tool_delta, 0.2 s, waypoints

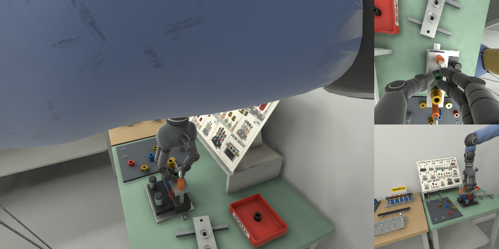R -40 461 478, -6 100 -2, -92 -6 -39, 9, tips 0 -17 176, 15 16 179, -15 12 177. Camera 1435, -1 53 85, 100 2 0

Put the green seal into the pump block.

R500500501500500500504t500497500i500503500m500503500
